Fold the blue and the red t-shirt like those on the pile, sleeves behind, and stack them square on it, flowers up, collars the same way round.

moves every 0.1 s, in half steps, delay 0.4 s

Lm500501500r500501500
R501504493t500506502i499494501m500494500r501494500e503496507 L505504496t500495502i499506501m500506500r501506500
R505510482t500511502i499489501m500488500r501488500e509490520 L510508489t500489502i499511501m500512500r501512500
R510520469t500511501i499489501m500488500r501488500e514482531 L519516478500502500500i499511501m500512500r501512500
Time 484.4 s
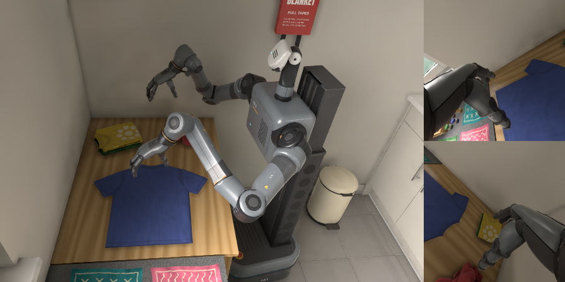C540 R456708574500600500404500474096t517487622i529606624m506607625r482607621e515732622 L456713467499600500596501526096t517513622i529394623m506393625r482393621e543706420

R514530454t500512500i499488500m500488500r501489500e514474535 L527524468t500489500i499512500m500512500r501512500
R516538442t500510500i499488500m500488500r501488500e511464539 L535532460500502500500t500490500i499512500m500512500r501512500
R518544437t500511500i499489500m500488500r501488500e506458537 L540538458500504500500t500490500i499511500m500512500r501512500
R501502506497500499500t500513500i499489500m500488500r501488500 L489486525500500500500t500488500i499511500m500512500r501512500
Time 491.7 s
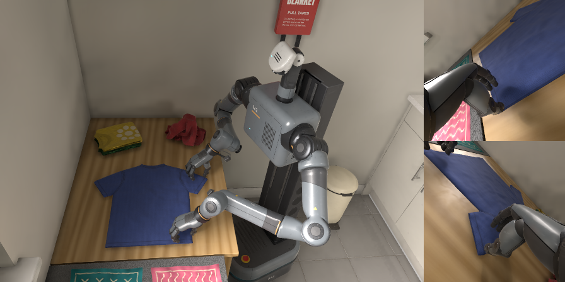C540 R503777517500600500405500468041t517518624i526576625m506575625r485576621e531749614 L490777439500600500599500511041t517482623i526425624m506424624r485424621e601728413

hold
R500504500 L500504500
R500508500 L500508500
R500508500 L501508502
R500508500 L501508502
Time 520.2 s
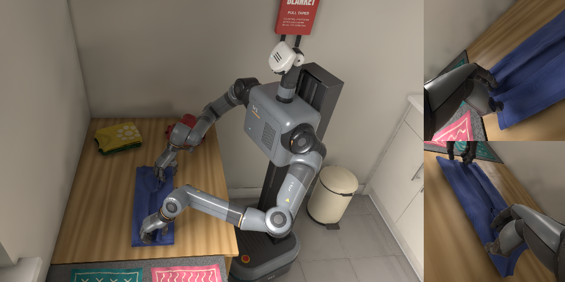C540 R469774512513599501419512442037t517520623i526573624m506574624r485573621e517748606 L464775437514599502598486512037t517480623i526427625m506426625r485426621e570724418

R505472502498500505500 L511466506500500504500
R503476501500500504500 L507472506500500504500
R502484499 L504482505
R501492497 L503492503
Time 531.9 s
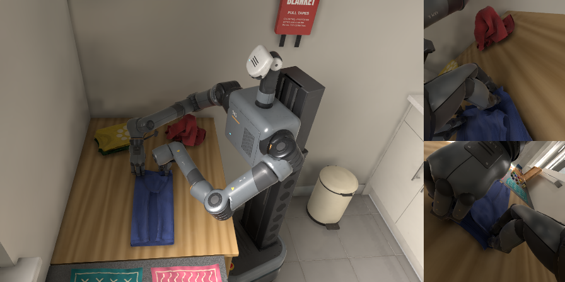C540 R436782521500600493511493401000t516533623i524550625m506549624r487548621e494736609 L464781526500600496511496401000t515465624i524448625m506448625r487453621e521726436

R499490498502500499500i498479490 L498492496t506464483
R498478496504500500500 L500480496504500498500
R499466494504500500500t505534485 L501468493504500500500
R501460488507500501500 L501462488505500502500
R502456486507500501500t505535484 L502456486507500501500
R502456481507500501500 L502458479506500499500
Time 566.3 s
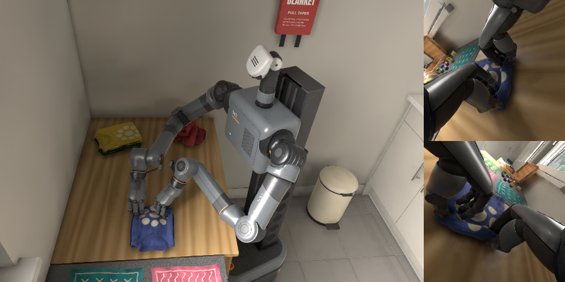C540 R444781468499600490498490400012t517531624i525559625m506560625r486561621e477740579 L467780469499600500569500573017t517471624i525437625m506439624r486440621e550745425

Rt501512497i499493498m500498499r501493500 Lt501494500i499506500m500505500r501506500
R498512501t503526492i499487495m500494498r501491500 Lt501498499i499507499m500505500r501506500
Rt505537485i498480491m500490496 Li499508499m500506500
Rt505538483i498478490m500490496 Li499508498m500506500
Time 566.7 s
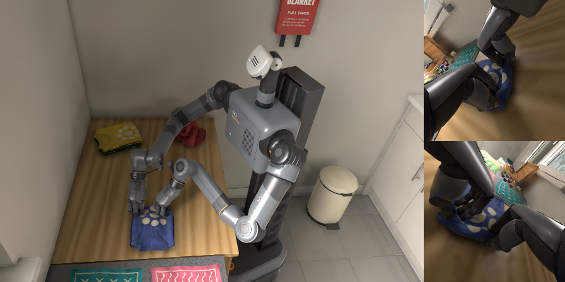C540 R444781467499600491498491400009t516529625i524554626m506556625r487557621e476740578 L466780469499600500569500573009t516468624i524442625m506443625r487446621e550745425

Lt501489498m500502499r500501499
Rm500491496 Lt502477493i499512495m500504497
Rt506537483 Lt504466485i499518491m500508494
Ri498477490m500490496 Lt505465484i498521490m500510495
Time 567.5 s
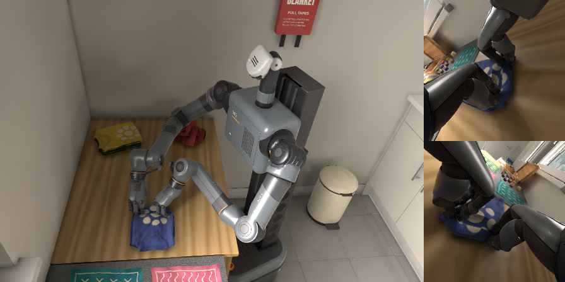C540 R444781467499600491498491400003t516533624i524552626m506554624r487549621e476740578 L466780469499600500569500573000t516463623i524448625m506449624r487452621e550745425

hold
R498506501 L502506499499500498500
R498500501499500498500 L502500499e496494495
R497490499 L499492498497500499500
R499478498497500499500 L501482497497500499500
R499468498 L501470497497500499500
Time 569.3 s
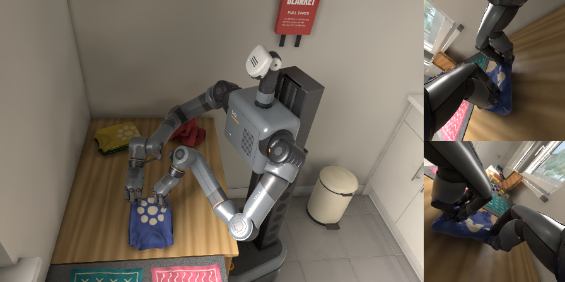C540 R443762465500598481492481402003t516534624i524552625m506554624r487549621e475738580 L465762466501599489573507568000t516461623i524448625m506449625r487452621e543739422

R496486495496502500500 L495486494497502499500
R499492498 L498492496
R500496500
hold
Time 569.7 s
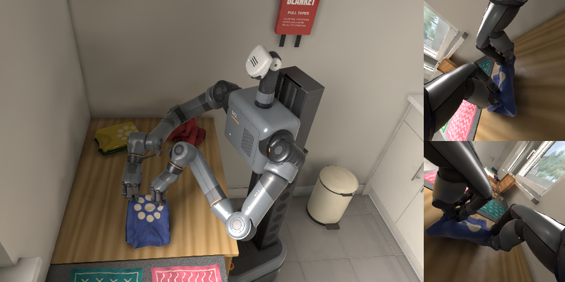C540 R441755463499597476489476404003t516534624i524552625m506554624r487549621e474737579 L464755463500599484575510565000t516461623i524448625m506449625r487452621e540735421

hold
hold
hold
R501506502 L501506502
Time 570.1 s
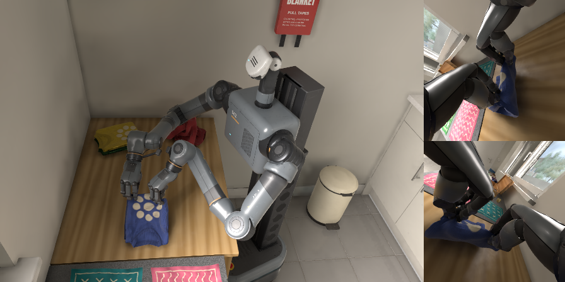C540 R440753463499597474488474404003t516534624i524552625m506554624r487549621e474737579 L463753462501599483576511564000t516461623i524448625m506449625r487452621e539734420

R500510504503500501500 L502510504
R500516504504500500500 L501516506503500501500
R501520506504500500500 L501520508504500500500
R503526507504500500500 L501526508504500500500
R502528510504498500500 L502528510504500500500
R502530510506498499500 L503530512506498499500
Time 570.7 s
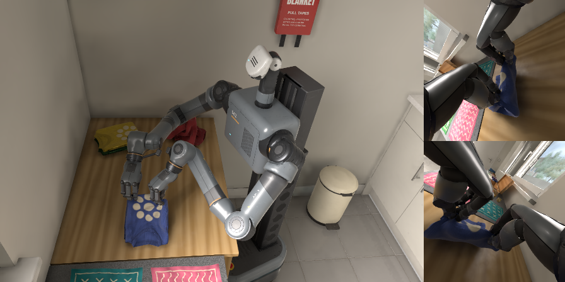C540 R440754463499597475488475404003t516534624i524552625m506554624r487549621e474737579 L463754462501599483576511565000t516461623i524448625m506449625r487452621e540735420

R500530511 L500528511506498499500
R500530511504500500500 L500528511504500500500
R500530511506498499500 L503530512505500502500e507506501
R502528510507498501500 L503530512507498501500
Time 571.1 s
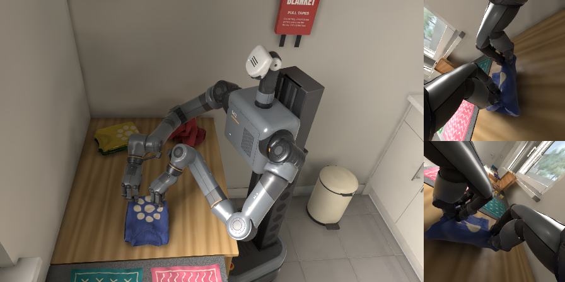C540 R440759465499598478488478403003t516534624i524552625m506554624r487549621e475738580 L463760464500599486576509565000t516461623i524448625m506449625r487452621e541737421

R502528510507498501500 L500528511509498500500
R500528511509498500500 L501528513509498500500
R500528511509498500500 L501530513507498501500
R500528511509500500500 L501528513506498499500
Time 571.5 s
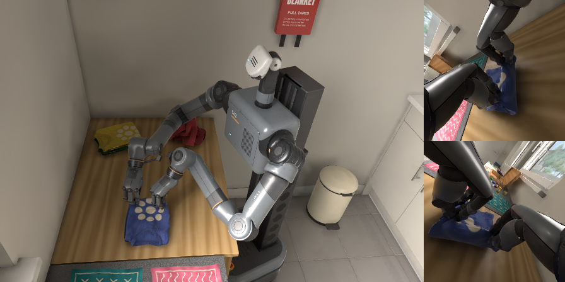C540 R441766467500598482489482402003t516534624i524552625m506554624r487549621e476739581 L464766467500600490575506566000t516461623i524448625m506449625r487452621e543739422

R500528511506500499500 L500528511506500499500
R500526511 L500526511504500500500
R502522510 L502522510503500501500
R501518508 L501516508
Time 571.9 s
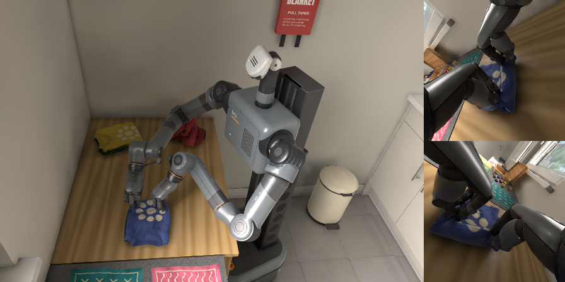C540 R441772470499599488491488401003t516534624i524552625m506554624r487549621e476739582 L464773470500600496574502567000t516461623i524448625m506449625r487452621e545742424

R501512506 L501512506
L501508502
R500504500502500499500
hold
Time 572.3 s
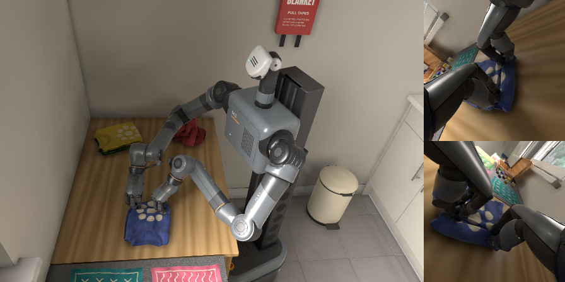C540 R441778472499600491490491401003t516534624i524552625m506554624r487548621e477739583 L464778472500600500574500568000t516461623i524448625m506449625r487452621e547744425

hold
hold
hold
hold
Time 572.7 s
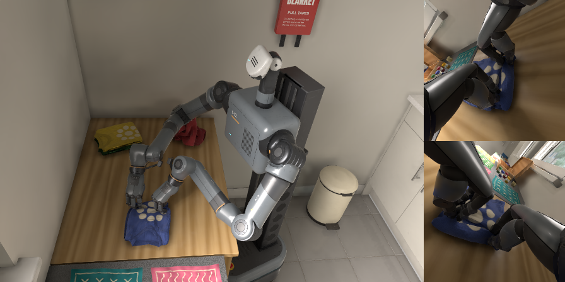C540 R441779473499600491491491401003t516534624i524552625m506554624r487548621e478740583 L464779473500600500574500568000t516461623i524448625m506449625r487452621e547744426

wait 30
L502504504t505469485i498522490
L504504505t504479490i499513494m500503497r499494501
L506502504t502501499i501491501m500489500r499486501
L506502504t501519500i502479500m500476501r498475502
L506504504t501524501i502476499m500480500r498474501
L504502505t500527501i502478498m500485500r498482499
L503502503t500520500i502483498m500488499r499489497
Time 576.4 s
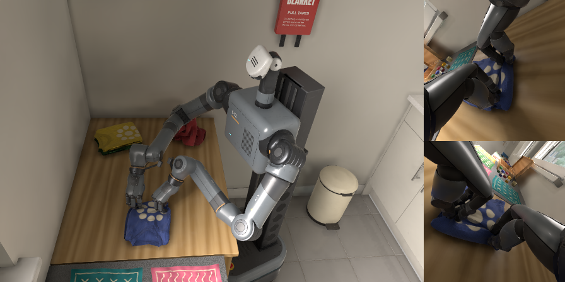C540 R441779473499600492490491401003t516534624i524552625m506554624r487548621e477740583 L464779473500600500574500568000t516461623i524448625m506449625r487451621e547744426

L503500503t500507500i501489498m500490499
L503500503t500498500m500492499r500499499e498496496
L503500503t500494500r500502501
Li500501500m500498500
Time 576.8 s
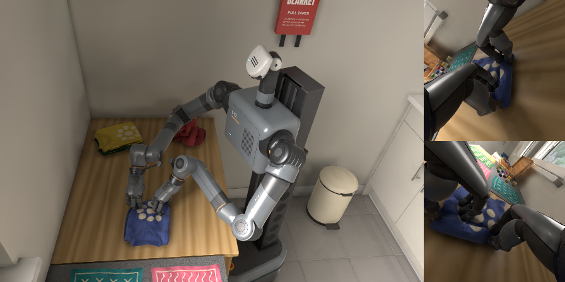C540 R441779473499600491490491401003t516534624i524552625m506554624r487548621e477740583 L465780474500600500574500568037t517481623i526426625m506428624r485425622e547745426

Li499506502m500500501r500502501
Li499507502m500502501
Lm500503501
Li500504500m500503501
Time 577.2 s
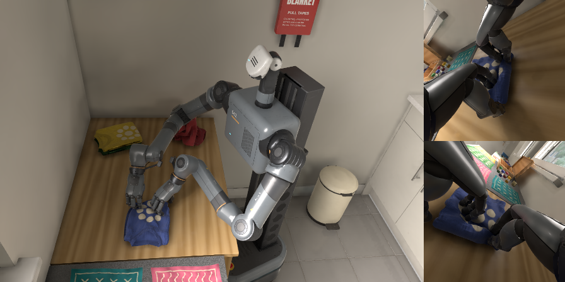C540 R441779473499600491490491401003t516534624i524552625m506554624r487548621e477739583 L466780475500600500574500568053t517486623i527416623m506418623r485421620e547744426

Li500503500
Lt500498500i500502500m500500501r500502500
Lt500491500i500505500m500502500r500504500
Lt501485498i499508499m500504499r500505500
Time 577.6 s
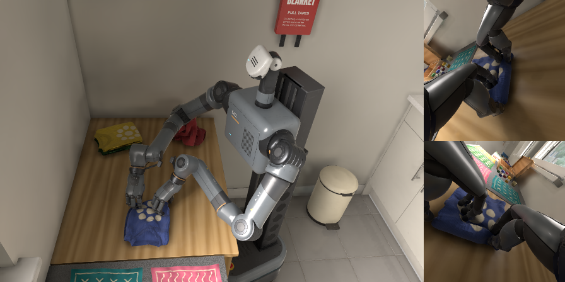C540 R441779473499600492490491401003t516534624i524552625m506554624r487548621e477740583 L466780475500600500574500568047t517484623i526421625m506420624r485423621e547744426

L501498502t501489498i499507499
L501496502t500495499m500504499r500505500
L501490502t499501501i500501500m500503500r500505500
L501484502t499504501
L502480504r500503500
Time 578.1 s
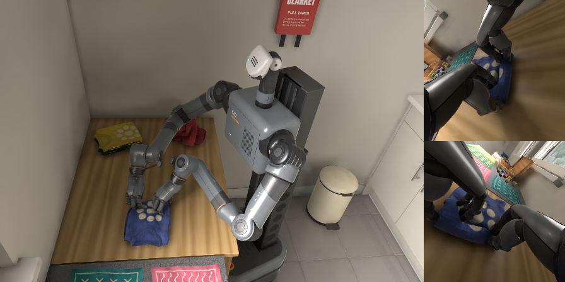C540 R441779473499600492490491401003t516534624i524552625m506554624r487548621e477740583 L466779475500600500574500568032t517474623i526428624m506424624r485427621e547744426

L502478504r500502500
L502478505500492500500
L503478507500484500500t500501501
L504482509500482500500t500504501i500497501r500497500
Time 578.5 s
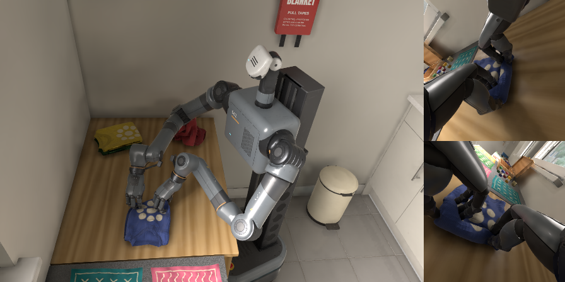C540 R441779473499600492490491401003t516534624i524552625m506554624r487548621e477740583 L467777476500600500574500568029t517474623i526430624m506427624r486432621e547744426

L506484508500482500500t500508501i501493501m500496501r499490500
L505488506500486500500e481492506
L504492505500490500500e475476489
L503496501499494498500m500499500e481478487
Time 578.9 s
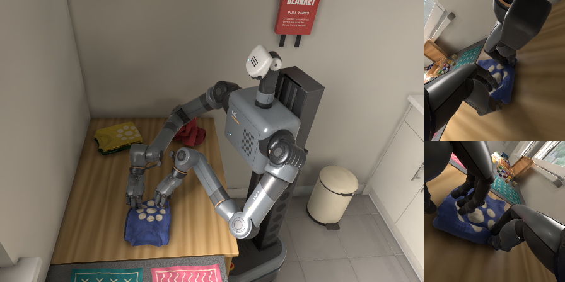C540 R441779473499600492490492401003t516534624i524552625m506554624r487548621e477740583 L467772477500600500568500573031t517476623i526430624m506427624r486433621e545745429

hold
L500500500500500500500
hold
hold
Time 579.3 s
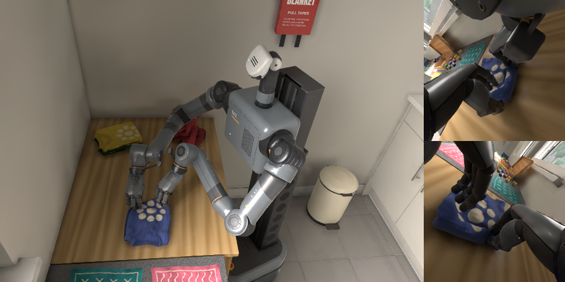C540 R441779473499600492490491401003t516534624i524552625m506554624r487548621e477740583 L469770478500600500561500579043t517483624i526423625m506423625r485424621e541743430

L500500500500502500500
L499500498500506500500
L498502496498510501500
L498502496498514501500
L497504497499520503500
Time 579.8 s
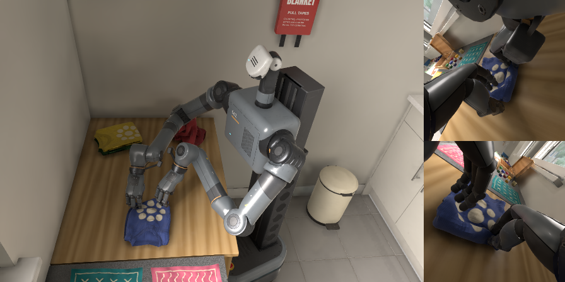C540 R441779473499600492490492401003t516534624i524552625m506554624r487548621e477739583 L469770478500600500561500579044t517483624i526423625m506423625r485423621e540742429

L498506495497522503500
L498508495497522503500
L498510496497522503500
L498510496497524503500
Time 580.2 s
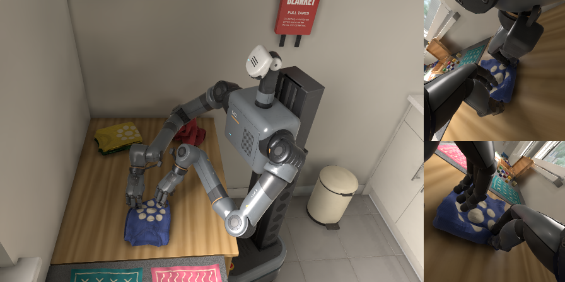C540 R441779473499600491490491401003t516534624i524552625m506553624r487548621e477739583 L468770478499600499568501574044t517483624i526423625m506423625r485423621e541741427

L497510497497524503500e512484473
L497514497499518503500e510486478
L498516496499512503500
L499518498499510503500
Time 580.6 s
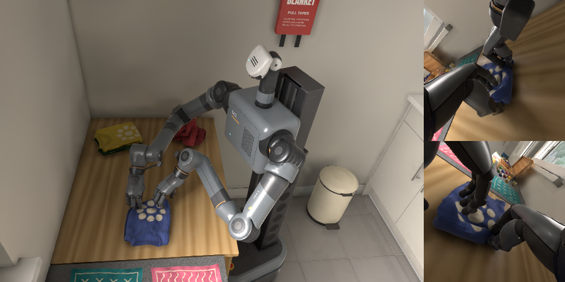C540 R441779473499600491490491401003t516534624i524552625m506553624r487548621e477739583 L468772477496600497579505561044t517483624i526423625m506423625r485423621e544739422

L497520499501508502500
L497522499501506502500
L499522498500504500500
L500520500500502500500
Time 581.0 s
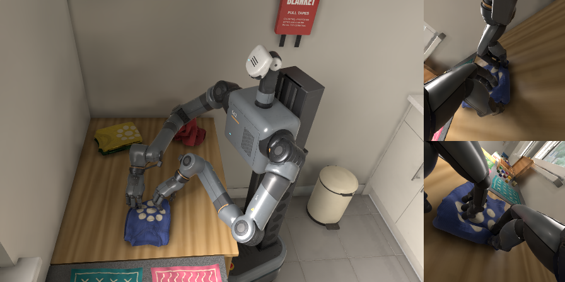C540 R441779473499600492490492401003t516534624i524552625m506553624r487548621e477739583 L467775476493600496586508550044t517483624i526423625m506423625r485423621e546736417

L500516500
L500514500
L500512500m500499500
hold
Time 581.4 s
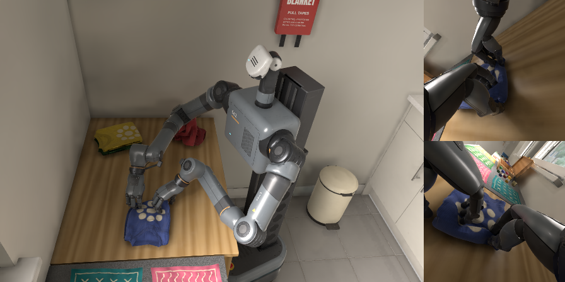C540 R441779473499600492490492401003t516534624i524552625m506553624r487548621e477739583 L467779476493600496588508546044t517483624i526423625m506424625r485423621e548737416

hold
hold
Lr500499500
hold
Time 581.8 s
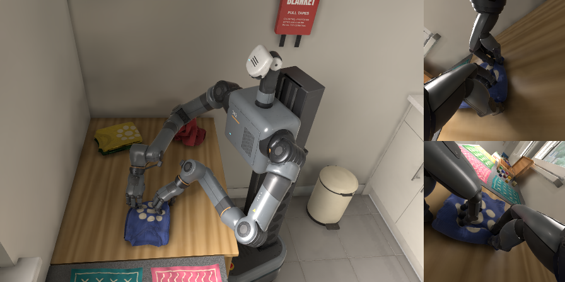C540 R441779473499600492491491401003t516534624i524552625m506553624r487548621e478739583 L467781476491600496588510546043t517483624i526423625m506424624r485423621e548737417

Lm500498501
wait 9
Li500501500m500498501r500500499
hold
hold
Lr500500501
Lr500500501
hold
hold
hold
hold
hold
Lm500497501
hold
hold
hold
hold
hold
Li500500499
L499510498t500496500i500504500m500502501r500504500
L497510497t500494500i500505500m500505500r500505500
L497510497i500504500r500505500
L497510497t500495500i500505500m500505500r500505500
L497510497t500495499m500504500r500505500
L496510495t500495500m500504501r500505500
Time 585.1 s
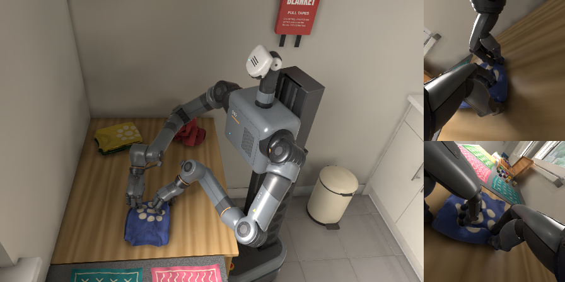C540 R441779473499600491490491401003t516534624i524552625m506553624r487548621e478739583 L466781476491600496588510546043t517483624i526423624m506424624r485423621e548737417

L497510497t500496500i500504501m500504501r500505500
L497510497t500497500i500504500m500504500r500505500
L494510496t500496500i500504500m500505500r500505500
L494512496t500496500i499506500m500505500r500505500
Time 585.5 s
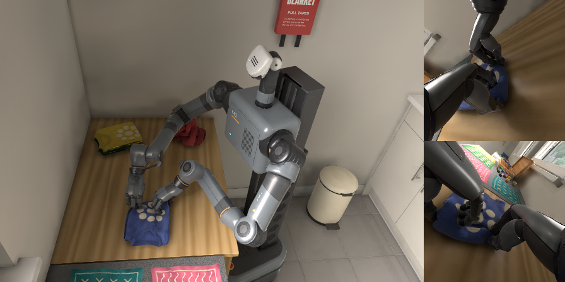C540 R441779473499600491490491401003t516534624i524552625m506553624r487548621e478739583 L465781475491599496588510546031t517477624i526428624m506429624r485430621e548737417

L496512495t500495500r500506500
L497512497t500495500m500504501r500505500
L497512497t500494500i500505500m500504501r501506500
L496512495t501494500i500505500m500504501r501506500e495494498
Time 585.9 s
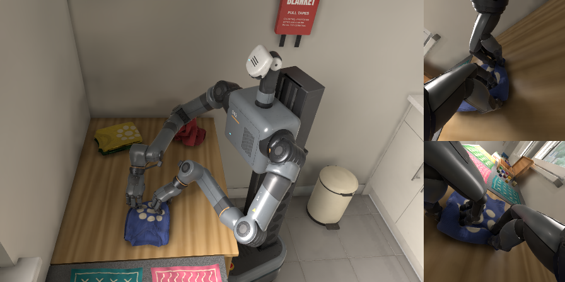C540 R441779473499600491490491401003t516534624i524552625m506553624r487548621e478739583 L464781475491600496588510546023t516473624i525433624m506434624r486435621e548737417

L496512495t501493499i500505500m500505500r501506500
Lt501492499i500505500m500505500r501506499
Lt501492499i500505500m500504500r501506499
Lt501497499i499506500m500504500r501506499
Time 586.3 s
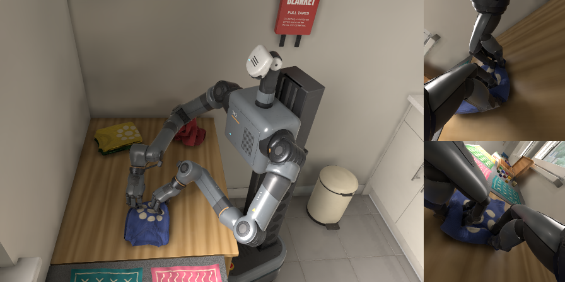C540 R441779473499600491490491401003t516534624i524552625m506553624r487548621e478739583 L463781474491600496588510546014t516469624i525438625m506439624r486441621e547737417

Lt502490497i500505498m500502499r500502500
Lt503476492i499513495m500506498r500502500
Lt505464485i499518491m500509496
Lt506463483i498520491m500510496
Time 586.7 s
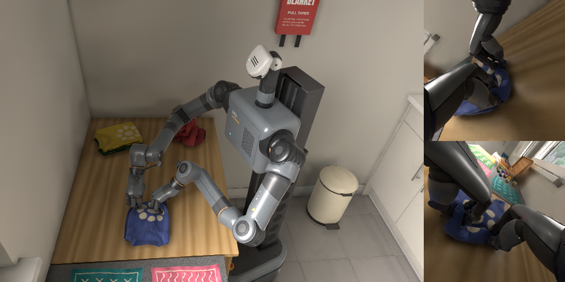C540 R441779473499600491490491401003t516534624i524552625m506553624r487548621e478739583 L462780474491600496588510546006t516466625i524443625m506444625r487448621e547736416

Lm500510495
hold
R499500498 L503510501
R499496498 L503504501498500496500
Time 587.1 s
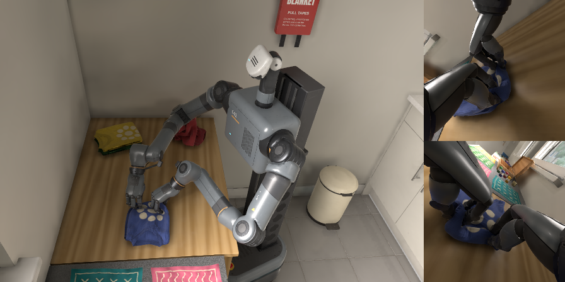C540 R441779473499600491490491401003t516534624i524552625m506553624r487548621e478739583 L462780474491600496588510546003t515463624i524444625m506445624r487450621e546736416

R499490498498500501500 L502496499
R497484499496500500500 L502484499497500499500m500511495
R499478498496500500500 L501470497497500499500
R500470496496500500500 L500462496496500500500
R498466496496500500500 L500460496496502500500
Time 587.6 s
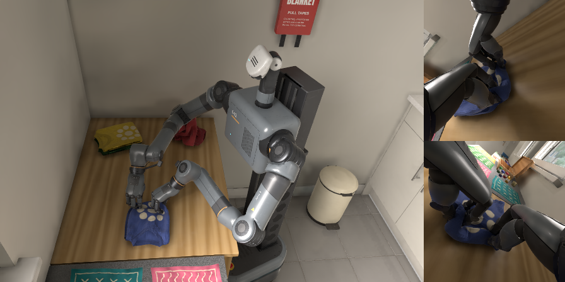C540 R441779473499600491490491401003t516534624i524552625m506554624r487548621e477739583 L462780474492600495588509546002t515463624i524444625m506445624r487450622e546735416

R498464495496502500500 L499458494495504498500
R499462494494504501500 L498458490493504499500e487478491
R497458493494506501500 L497458488493504499500e488476488
R496460491494506501500 L497460488494506501500
